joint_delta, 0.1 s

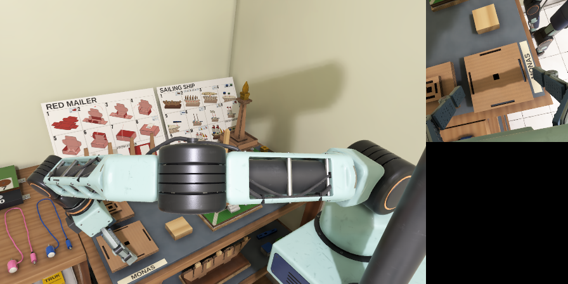R joints -79 77 -57 69 39 76 118, 420 358 57, 0 -44 -90, -100 0 0, 138. Torso joints 425. Base. Camera -141 525 674, 69 -55 -48, -59 -81 8

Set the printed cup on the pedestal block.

R505510506494503493503500 B500500500
